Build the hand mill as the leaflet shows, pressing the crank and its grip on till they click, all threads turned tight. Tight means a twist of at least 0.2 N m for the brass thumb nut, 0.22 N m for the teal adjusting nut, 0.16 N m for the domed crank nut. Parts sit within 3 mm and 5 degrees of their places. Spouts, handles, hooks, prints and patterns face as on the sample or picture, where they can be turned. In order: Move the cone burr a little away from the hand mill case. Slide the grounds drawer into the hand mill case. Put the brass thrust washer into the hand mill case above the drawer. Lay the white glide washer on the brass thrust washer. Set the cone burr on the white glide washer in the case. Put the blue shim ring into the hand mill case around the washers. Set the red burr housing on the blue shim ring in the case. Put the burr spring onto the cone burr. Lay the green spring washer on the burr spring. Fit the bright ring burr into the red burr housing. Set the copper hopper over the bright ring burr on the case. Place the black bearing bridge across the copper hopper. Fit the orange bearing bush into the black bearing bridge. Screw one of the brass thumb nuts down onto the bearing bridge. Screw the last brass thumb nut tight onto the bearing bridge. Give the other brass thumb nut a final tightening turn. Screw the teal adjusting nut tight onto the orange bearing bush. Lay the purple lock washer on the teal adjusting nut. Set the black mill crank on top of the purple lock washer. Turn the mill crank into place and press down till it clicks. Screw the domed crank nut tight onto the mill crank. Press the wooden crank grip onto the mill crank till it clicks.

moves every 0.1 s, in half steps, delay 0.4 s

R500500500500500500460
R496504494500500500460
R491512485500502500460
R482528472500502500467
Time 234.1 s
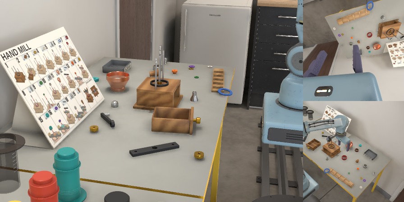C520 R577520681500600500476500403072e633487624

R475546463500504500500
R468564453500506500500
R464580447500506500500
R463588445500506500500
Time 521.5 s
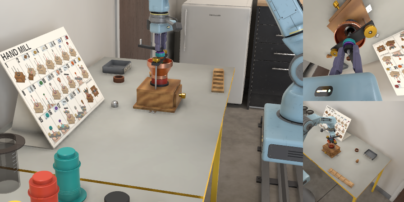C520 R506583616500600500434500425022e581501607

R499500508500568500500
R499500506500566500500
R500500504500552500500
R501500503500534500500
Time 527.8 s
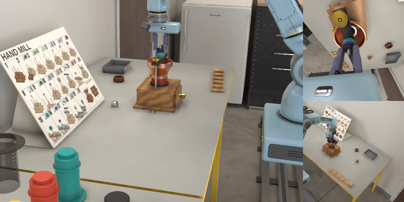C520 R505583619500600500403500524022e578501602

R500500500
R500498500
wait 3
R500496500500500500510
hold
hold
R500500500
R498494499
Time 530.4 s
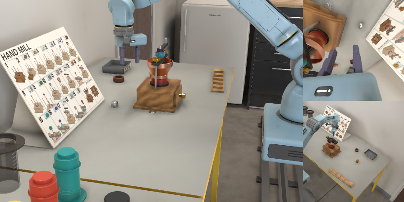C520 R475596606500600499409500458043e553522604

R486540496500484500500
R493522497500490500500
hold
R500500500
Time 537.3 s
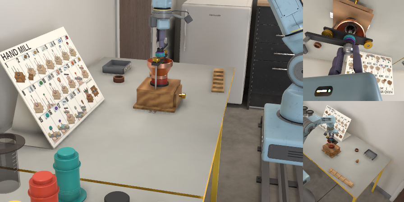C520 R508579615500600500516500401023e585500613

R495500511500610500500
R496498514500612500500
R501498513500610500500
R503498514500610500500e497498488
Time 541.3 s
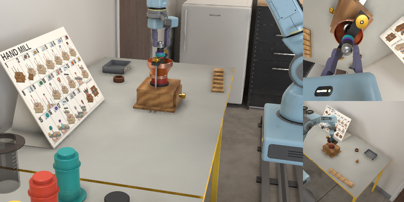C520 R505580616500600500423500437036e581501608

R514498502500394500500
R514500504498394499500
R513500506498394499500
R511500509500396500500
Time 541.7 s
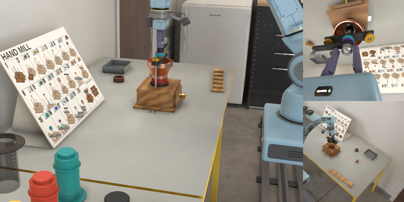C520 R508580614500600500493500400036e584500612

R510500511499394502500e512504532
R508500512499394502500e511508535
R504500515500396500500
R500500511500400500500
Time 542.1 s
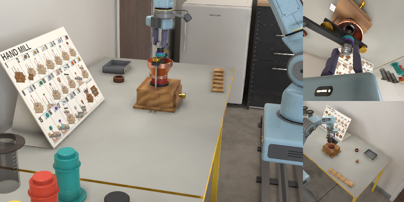C520 R510580615500600500566500425036e586500616

R494500508500414500500
R492500508500438500482
R495500502500470500500
hold
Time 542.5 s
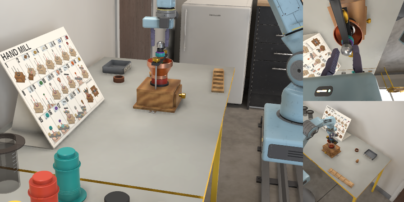C520 R512579618500600500600500494036e589502623

hold
hold
hold
R500500500500510500490
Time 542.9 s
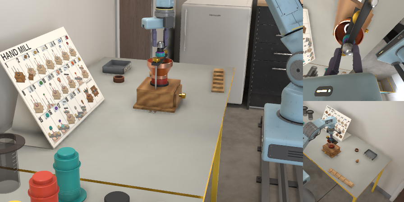C520 R511579619500600500592500540025e588504627

R502500496500536500500
R501500494500564500500
R500500491500586500500
R498500490500600500500
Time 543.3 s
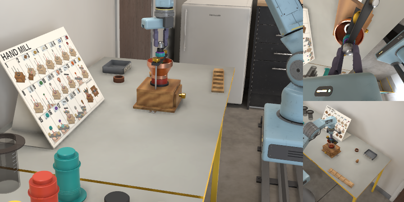C520 R511579619500600500592500539024e588504627

R495500491500606500500
R494500493500606500500e494496480
R492500494500606500500
R491500496500606500500
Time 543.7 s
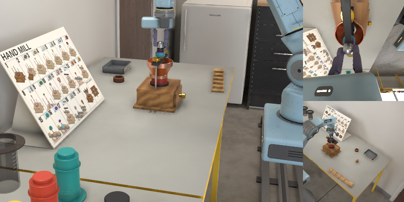C520 R511580618500600500599500488023e588502623

R490500498501604498500
R489500500501606498500
R490502502500608500500
R489502504500608500500
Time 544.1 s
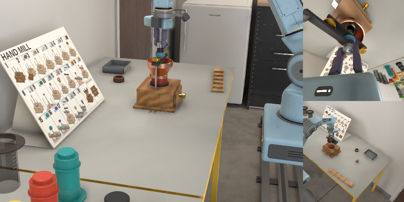C520 R510580616500600500562500421023e586501618

R490502507501606498500
R492502508501610498500
R493502510501612498500e490502489
R495502511501610498500
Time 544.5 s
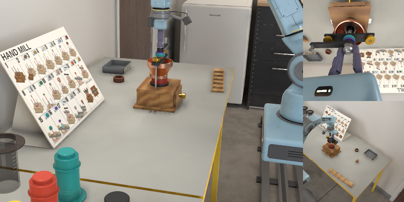C520 R507580615500600500487500401023e584500612

R497502512501612498500
R499502513501612498500
R501502512501612498500
R503502512501612498500
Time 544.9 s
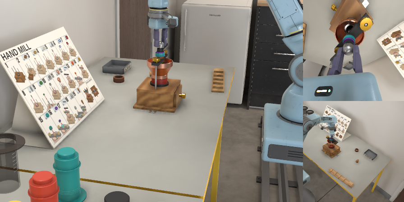C520 R505580617500600500419499442023e582501608

R506502511501612498500
R507502510500610500500
R510502507500610500500
R509502504500608500500e501498487
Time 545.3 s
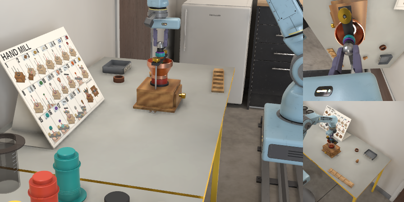C520 R505580619500600500403500522023e580501604

R510502502500610500500
R511502500500608500500
R509502500500594500500
R507502499500578500500
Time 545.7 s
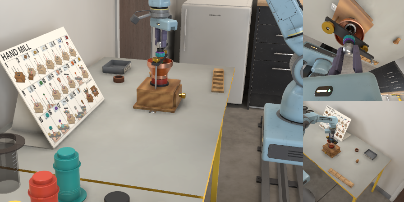C520 R507580621500600500450500586023e580500600

R503502499500550500500
hold
hold
R498502499500500500513
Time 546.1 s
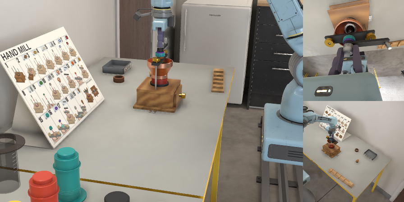C520 R509580621500600500522500597023e580499596

hold
hold
hold
hold
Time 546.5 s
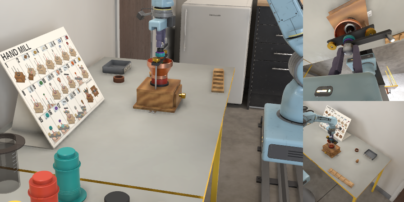C520 R509580621500600500537500593023e580499595

R498500504500478500500
R497500507500450500500
R492500508500424500500
R488498503500402500500
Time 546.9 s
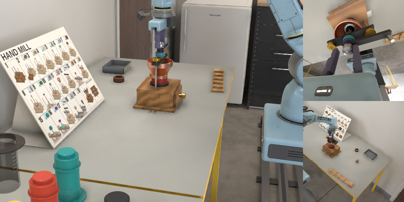C520 R509580621500600500537500593036e580499595

R485500500500390500500
R486500496498390499500
R488500493498390499500
R489500491500390500500
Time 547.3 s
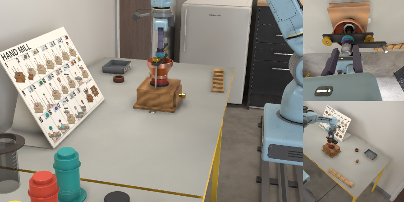C520 R508580622500600500495500600036e580500597

R492500488500390500500e500502524
R493500486500388500500e502502525
R497500488500388500500
R498500484500388500500
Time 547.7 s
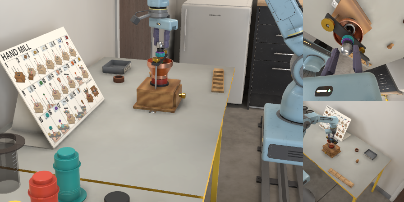C520 R505580621500600500423500564036e579501601

R503500484500390500500
R506500485500390500500
R509500489500390500500
R511500490500388500500
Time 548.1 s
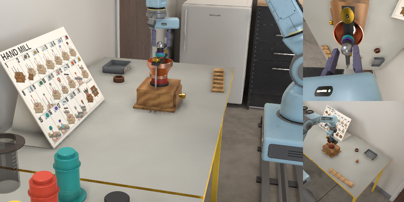C520 R504580618500600500401500486036e579501606

R512500492500392500500
R515500496500394500500
R515500500500394500500e517500527
R514500502500394500500
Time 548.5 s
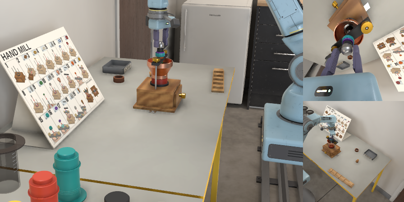C520 R506580615500600500444500417036e581501609

R514500504498396499500
R514500504498394499500
R511500509499394502500
R509500510499394502500
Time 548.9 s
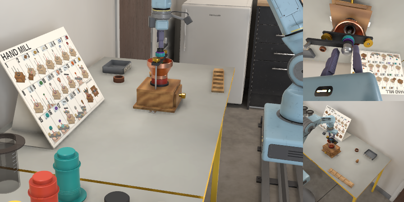C520 R509580615500600500521500402036e584500613

R508500512500394500500
R505500513500394500500
R501500513500398500500
R495500511500414500500e498514534
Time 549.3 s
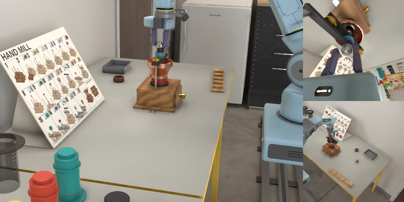C520 R511580616500600500584500446036e587501618

R490500507498436499482
R495500502498466499500
hold
hold
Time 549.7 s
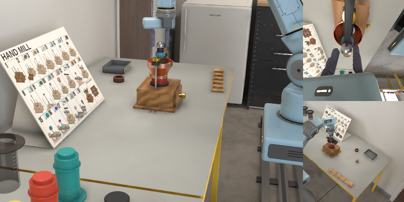C520 R512580619500600501598500519036e589502624

hold
hold
R501500498500510500490
R502500496500534500500
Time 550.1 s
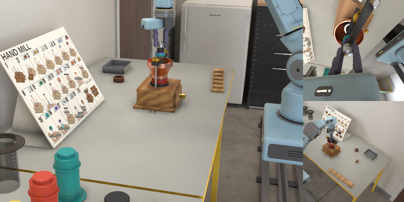C520 R511580619500600500591500541024e588504628

R501500494500560500500
R500500491500584500500
R498500490502600501500
R496500489502604501500
R495500491500604500500
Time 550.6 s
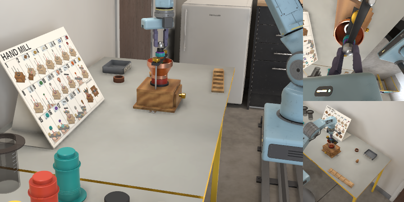C520 R511580619500600500596500530024e588504627

R492500492500604500500
R492500494501606498500
R490500498501606498500e490500483
R489500500501606498500e489502484
